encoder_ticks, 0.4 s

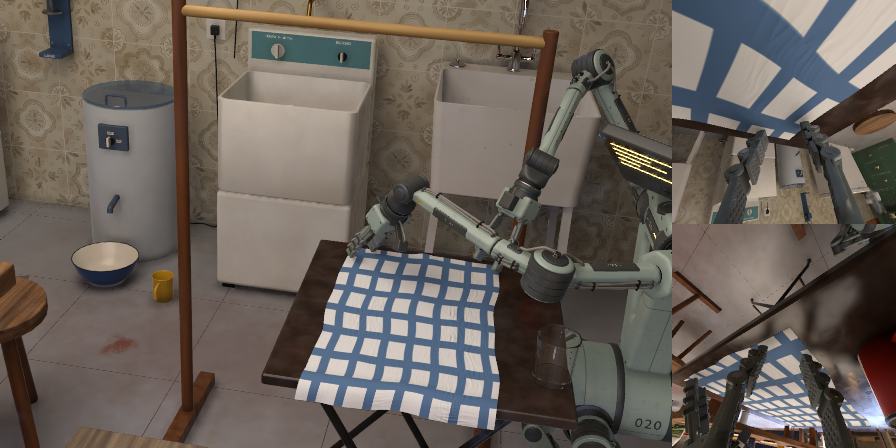R joints 147 11 -124 114 -61 37 -138, 479 95 809, 36 33 -88, -68 73 0, 50. L joints 96 32 -82 67 97 -67 -10, 768 103 801, 41 -42 -81, 71 71 0, 50. Torso joints 134. Camera 584 1843 1664, 13 -90 -42, -98 -17 6
3718,2178,636,3343,1359,2468,481,50,3144,2409,1109,2807,3151,1290,1933,50,134

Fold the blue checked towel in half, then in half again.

3717,2175,633,3345,1354,2463,485,51,3144,2408,1109,2808,3150,1290,1934,50,134
